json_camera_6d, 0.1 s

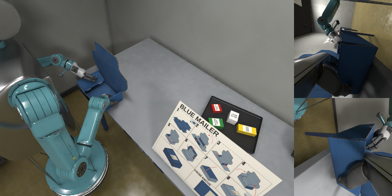R -184 21 1025, 62 14 77, -65 -46 60, 4, tips 13 39 123, 21 59 124, 4 57 124. L -346 -130 1103, 62 22 76, -65 -40 65, 49, tips 15 -21 125, 21 -90 125, 4 -80 126. Base. Camera 1622, 1 -62 -79
{"right": {"position": [-0.184, 0.021, 1.025], "rotation": [-0.441, 0.875, 0.199, -0.650, -0.465, 0.602], "gripper": 0.004, "thumb": [0.013, 0.039, 0.123], "index": [0.021, 0.059, 0.124], "middle": [0.004, 0.057, 0.124]}, "left": {"position": [-0.346, -0.130, 1.103], "rotation": [-0.439, 0.893, 0.102, -0.654, -0.395, 0.645], "gripper": 0.049, "thumb": [0.015, -0.021, 0.125], "index": [0.021, -0.090, 0.125], "middle": [0.004, -0.080, 0.126]}, "base": [0.000, 0.000, 0.000]}

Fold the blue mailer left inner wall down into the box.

{"right": {"position": [-0.184, 0.029, 1.032], "rotation": [-0.423, 0.881, 0.209, -0.648, -0.456, 0.610], "gripper": 0.000, "thumb": [0.018, 0.062, 0.113], "index": [0.020, 0.048, 0.119], "middle": [0.004, 0.052, 0.121]}, "left": {"position": [-0.344, -0.132, 1.108], "rotation": [-0.455, 0.875, 0.167, -0.670, -0.460, 0.583], "gripper": 0.046, "thumb": [0.015, -0.023, 0.124], "index": [0.022, -0.089, 0.125], "middle": [0.004, -0.081, 0.125]}, "base": [0.000, 0.000, 0.000]}
